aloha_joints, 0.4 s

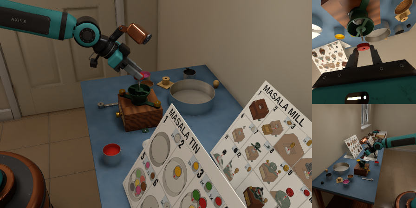R joints 13 -8 115 -7 28 10, 700 -166 200, 67 -22 -71, 31 95 0, 34. Camera 364 -1056 747, 34 74 -58, 91 -41 1
[0.234, -0.138, 2.002, -0.128, 0.494, 0.170, 0.31]

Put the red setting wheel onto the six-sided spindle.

[0.233, -0.137, 2.023, -0.140, 0.465, 0.182, 0.22]
